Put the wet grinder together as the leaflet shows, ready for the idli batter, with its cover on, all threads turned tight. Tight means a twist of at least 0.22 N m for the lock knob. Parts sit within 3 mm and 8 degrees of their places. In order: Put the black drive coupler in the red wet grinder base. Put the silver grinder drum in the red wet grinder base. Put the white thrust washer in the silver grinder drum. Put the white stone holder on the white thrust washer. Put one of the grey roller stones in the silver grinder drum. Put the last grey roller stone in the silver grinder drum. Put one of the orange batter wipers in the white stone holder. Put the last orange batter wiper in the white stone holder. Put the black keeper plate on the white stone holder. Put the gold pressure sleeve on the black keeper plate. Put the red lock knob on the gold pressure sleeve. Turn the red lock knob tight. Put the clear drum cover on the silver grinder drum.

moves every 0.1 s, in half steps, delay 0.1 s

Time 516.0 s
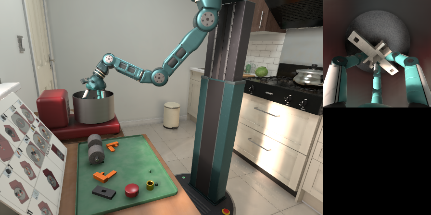C518 R418579483498600498581503558037t500465652i528516652m489506651e498538494

Rt500491500i509505500m487508500
Rt500486500i516509500m478513500
Rt500483500i516510500m471517501
Rt500489500i510506501
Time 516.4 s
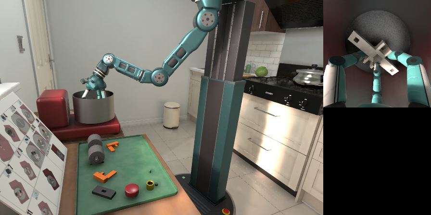C518 R418579483498600498581503558064t500453652i539522652m474515652e498538494

Rt500496500i503502500
Rt500502500i499499500
Rt500504500
Rt500503500
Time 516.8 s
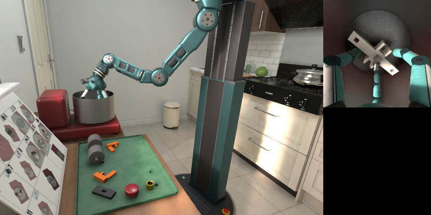C518 R418579483498600498581503558086t500447652i544526652m457525652e498538494

R500490500
R500474500
R500450500
R500430500
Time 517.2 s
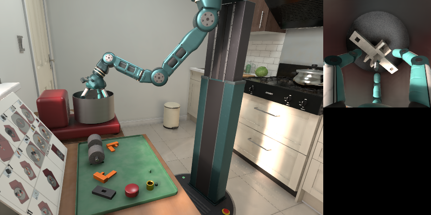C518 R418575483498600498581503558084t500449652i544525652m457525652e497537494

R503418493500498504500
R507416481499496511500
R511424459498494519500
R518440431497488525500
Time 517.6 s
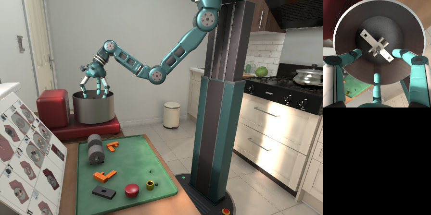C518 R419558481492600498580508560084t500449652i544525652m457525652e495536492

R525460412496484522500
R525478401498482513500
R522496400499480502500
R521516401501480498500
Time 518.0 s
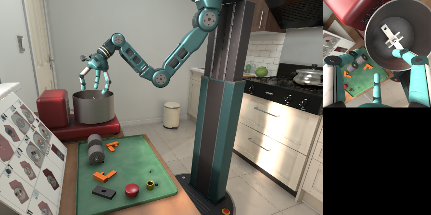C518 R424551462479598495571519568084t500449652i544525652m457525652e499539484

R519538409500482496500
R519560418503486490500
R514576434506488483500
R510586447508490479500
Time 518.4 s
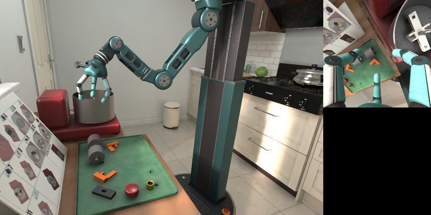C518 R428560444486599494563514577084t500449652i544525652m457525652e501539477

R507590463507494481500
R504590478507496486500
R502578487504498491500
R501564494
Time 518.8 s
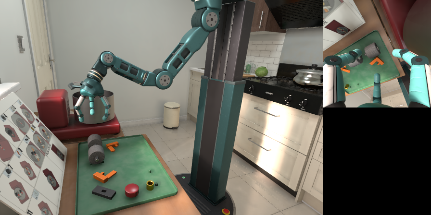C518 R429579437499600500560501580084t500449652i544525652m457525652e500537474

R502546496500500500500
R501532498
R500518500500498500500
hold
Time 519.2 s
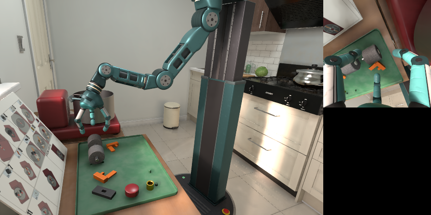C518 R429588436500600500560500580084t500449652i544525652m457525652e501538474

hold
hold
hold
R500514500500504500500
R500528500
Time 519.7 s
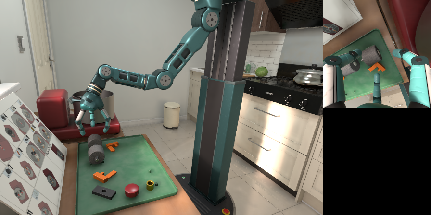C518 R429588436500600500560500580084t500449652i544525652m457525652e501538474

R500536500500504500500
R500536500
R500538500
R500536500
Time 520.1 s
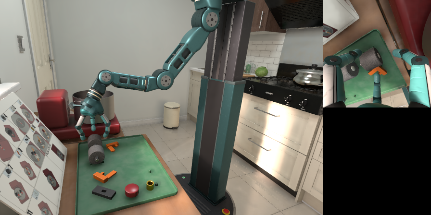C518 R429596436500600500562500579084t500449652i544525652m457525652e502538475

R500530500
R500522500
R500512500
hold
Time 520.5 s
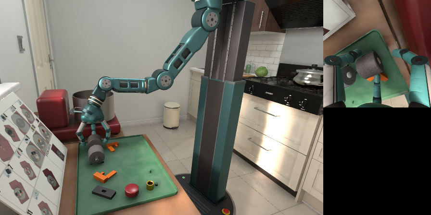C518 R429602436500600500562500579084t500449652i544525652m457525652e501538474

hold
Rt500512500i501501500m510494500
Rm510494501
Rm510494501
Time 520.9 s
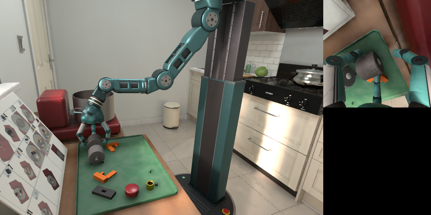C518 R429602436500600500562500579074t500458653i544525652m463521653e501538475

Rt500504500m510494501
Rt500505499m510494500
Rt500507499m511493499
Rt500509499m512493499
Rt500511498
Rt500513497
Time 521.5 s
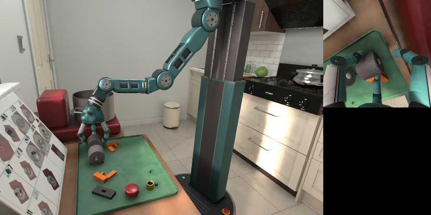C518 R429602436500600500562500579071t500460653i545526652m466520655e501538474

Rt500514497
hold
hold
R502490501
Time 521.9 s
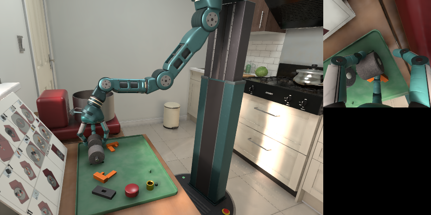C518 R429602436500600500562500579070t500461653i545526652m465520656e501538474

R502476501
R500462500
R498454499
R500454500
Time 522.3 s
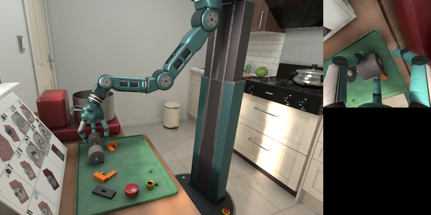C518 R429597436500600500562500579070t500463653i545526652m464521657e502539475

R500462500
R500472500
R498480499
hold
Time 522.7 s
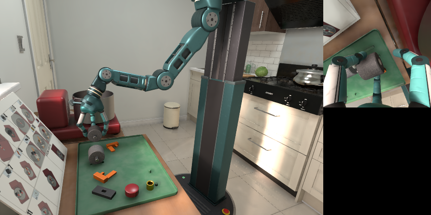C518 R429590436500600500562500579070t500463653i545526652m464521657e502538475

R501494498498500499500
hold
hold
hold
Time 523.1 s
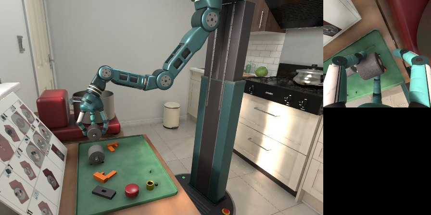C518 R429590436500600500562500579070t500463653i545526652m464521657e501538475

hold
R499498502
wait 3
R501476503
R501454503499500502500
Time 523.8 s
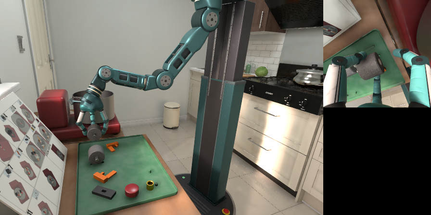C518 R429588436500600500562500579070t500463653i545526652m464521657e501538475

R499426506497500505500
R499408511496498509500
R496392518493498514500
R494392526490498520500
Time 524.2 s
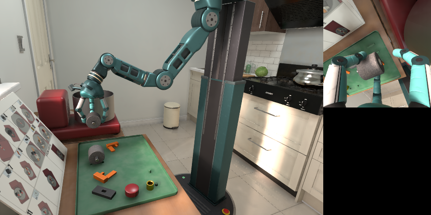C518 R429570438493600497561507579070t500463653i545526652m464521657e501538476

R491394538488498525500
R489400550489498528500
R483410563491498527500
R478420574496500522500
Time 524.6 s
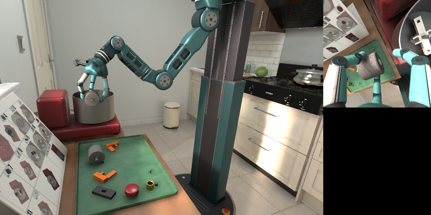C518 R425548450472595489556526579070t500463653i545526652m464521657e501540481

R473436584500500513500
R467452591502502505500
R465470601504502502500
R464484602505502503500
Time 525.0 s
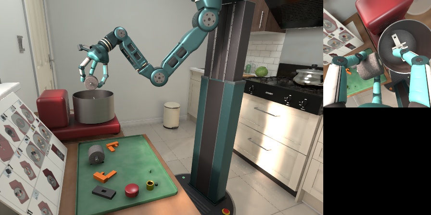C518 R419540467467594490555528578070t500463653i545526652m463521657e495536490

R465498605506502501500
R466512603505502498500
R467524602506502492500
R466534597505500485500
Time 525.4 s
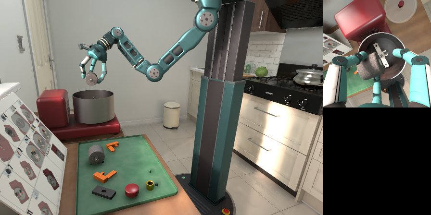C518 R411542489469595495557523579070t500463653i545526652m463521657e491532500

R468542585503496479500
R474550567501496479500
R488556539501496485500
R498560514
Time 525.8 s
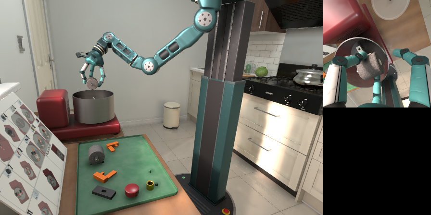C518 R406555504483598495557514581070t500463653i545526652m463521657e486525507

R503562499
R504562497
R501558498
R500556500
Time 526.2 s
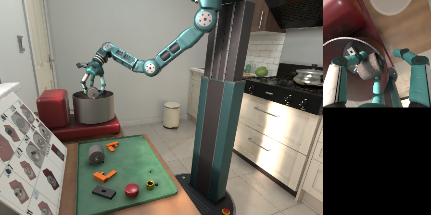C518 R406567503483598496557514581070t500463653i545526652m463521657e489529507

R500542500
R503526499
R503510499
hold
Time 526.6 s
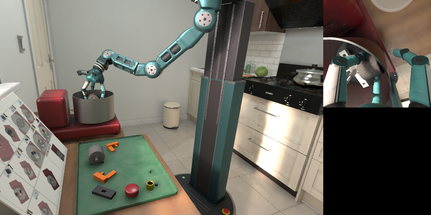C518 R406574503483598496557514581070t500463653i545526652m463521657e490530506

hold
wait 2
R500502500
R501508498
R501514498
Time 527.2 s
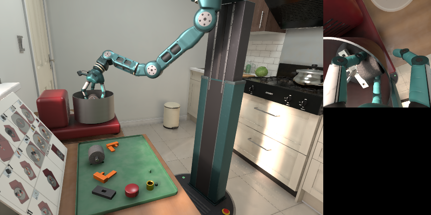C518 R406574503483598496557514581070t500463653i545526652m463521657e490531506

R503518499
R502520501
R502520501500502500500
R504516502500504500500
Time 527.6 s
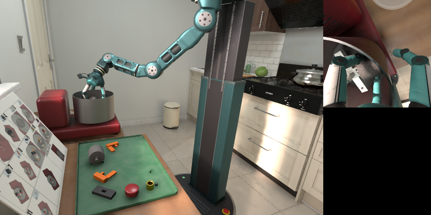C518 R406578503483598496557514581070t500463653i545526652m463521657e491531506

R506512501500506500500
R504506500
hold
hold
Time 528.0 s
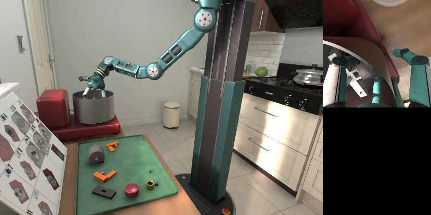C518 R407581503483598496560513579070t500463653i545526652m463521657e492532506

R500498500t500498500m511494498
Rt500499500m504498500
Rm499500500
R500494500t500502500i501501500m497502500
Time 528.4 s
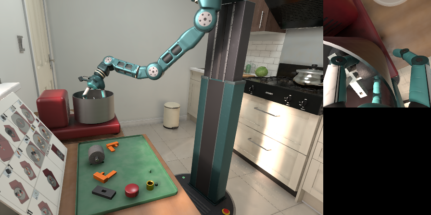C518 R407581503483598496560513579073t500460653i545526652m464521657e492532506

R500478500t500501499i502501500
R502460501t500499499i503502500m498501499
R502438501t500494499i506503500m496502498
R502420501t500488500i509505500m492505497
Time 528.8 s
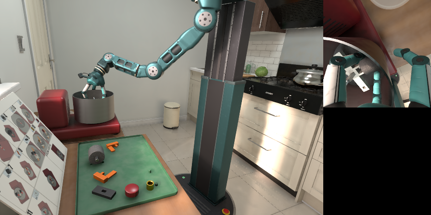C518 R407573503482598496560514579078t500459652i548527652m460523656e491531506

R500410500t500491500i507504500m493504497
R503412495502496501500i502501500m497502498
R511424472506478510500i499499500
R521438443511458519500i497498500m501499499
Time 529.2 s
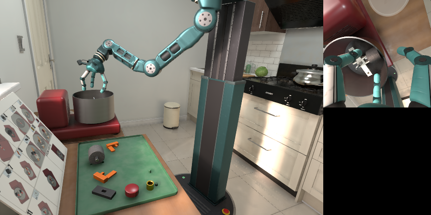C518 R408555502479598497554514583092t500450652i553531652m455526653e488529506

R530458419515444520500i496498500
R534470406516438517500i496498500
R538482398516436512500i496498500
R537488396515436514500i496498500
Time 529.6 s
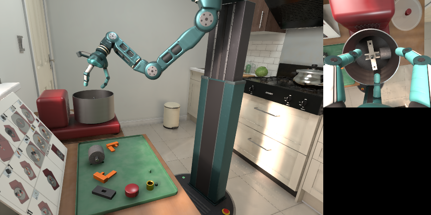C518 R415548480467594496507507600088t500450652i548528652m456525653e490531498

R539496397516436523500i496497500
R541502397516438532500i496498500
R541506397515440538500
R541512397515442538500
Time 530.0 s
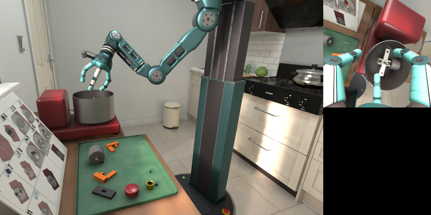C518 R422548461451586490469493595085t500450652i545526652m456525653e497537489

R540518399515444534500
R537524400517446528500
R534532403520446523500
R533540405523448518500
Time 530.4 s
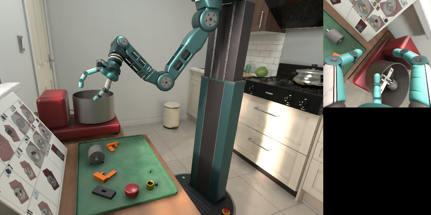C518 R429552440439576478438472573085t500450652i544526652m456525653e505542481

R533550409522450515500
R532558415523454511500
R527570426527458504500
R521578434529462494500
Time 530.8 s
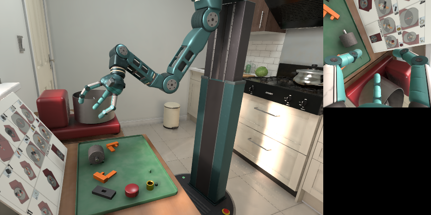C518 R436565422442576471421456542085t500450652i544526652m456525653e508542473

R515584450530470483500
R508584464531478477500
R504572478526488473500
R502558487521496475500
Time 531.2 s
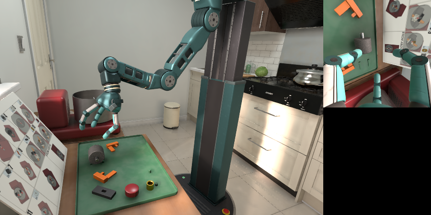C518 R439582414458589480410462519085t500450652i544526652m456525653e502534463

R502540496514500480500
R503526499509500486500
R500512500503500493500
hold
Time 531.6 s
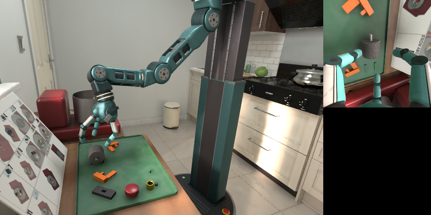C518 R439589413468594487406470516085t500450652i544526652m456525653e496528459

hold
hold
R502512501
R499526502
R499536502
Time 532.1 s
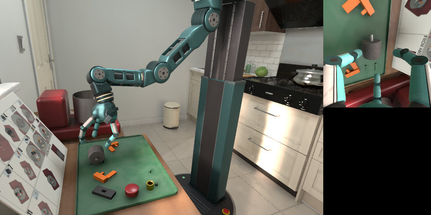C518 R439591413468594487406471516085t500450652i544526652m456525653e496528459

R499538502
R500538500
R500534500502500501500
R500528500
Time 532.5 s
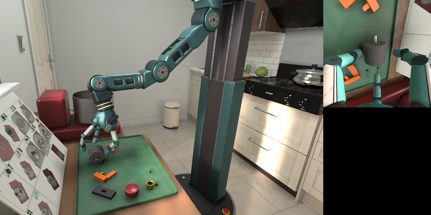C518 R439599414468594488406470516085t500450652i544526652m456525653e495526459

R501522498500500500500
R500512500
hold
hold
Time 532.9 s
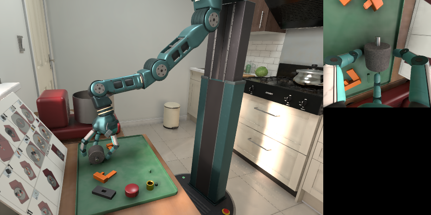C518 R439602413468594488406470516085t500450652i544526652m456525653e494525458

hold
Rt500511500i488493501m499501500
Ri490494502
Ri490494501
Ri489494500
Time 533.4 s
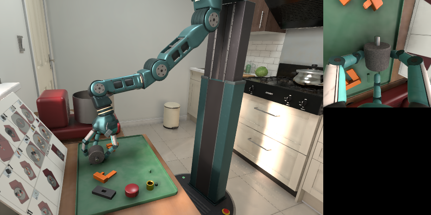C518 R439602413468594487406470516073t500459653i535520654m455526653e494525458

Rt500505500i488493499
Rt500507500
Rt500509499
Rt500511498
Rt500512497
Rt500513496
hold
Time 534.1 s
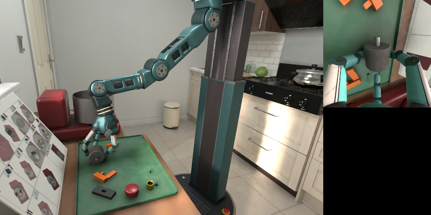C518 R439602413468594487406470516071t500461653i535520655m455526653e494525458

hold
R500488500
R500474500
R498462499
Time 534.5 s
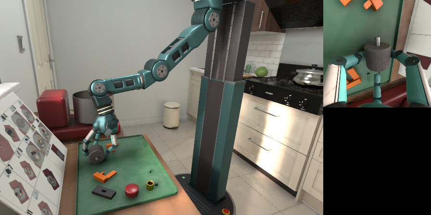C518 R439600414468594488406470516071t500462652i536521656m455526653e495526459

R500454500
R501456498
R501464498
R500474500
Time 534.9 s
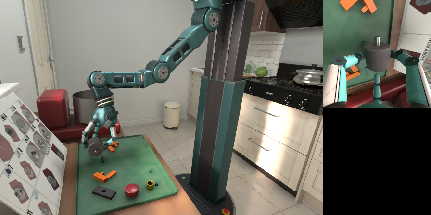C518 R439592413468594488406470516071t500462652i536521656m455526653e496527459

R500480500
hold
R502494501
hold
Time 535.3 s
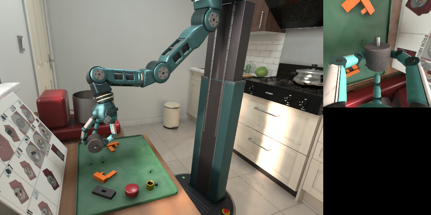C518 R439589413468594488406470516071t500462652i536521656m455526653e496528459

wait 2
R500490500e498490499
R500474500e498474499
R500456500e500460500
R502446501e500456500
